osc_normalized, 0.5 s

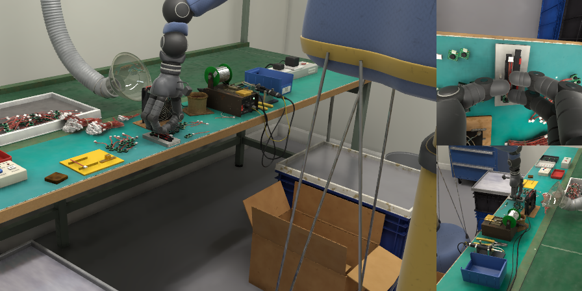R 747 -15 25, -1 19 -98, -5 98 19, 0, tips 0 -11 159, 15 9 159, -15 8 160. Camera -361 928 574, 63 -68 -37, -72 -69 4

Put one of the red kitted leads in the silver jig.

[0.000, 0.002, -0.015, 0.000, 0.000, 0.000, 0.99, 0.000, 0.000, 0.000, 0.000, 0.000, 0.000, 0.000, 0.000, 0.000]
